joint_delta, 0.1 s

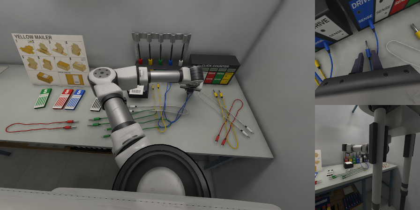R joints -41 92 97 117 120 71 109, 762 -157 45, 49 -11 -87, -21 -98 1, 24. Torso joints 597. Base. Head 4 54. Camera 243 5 579, 59 4 -81, 6 -100 0

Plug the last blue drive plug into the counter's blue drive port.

R503481515494524494498500 T497 B500500500 E499500
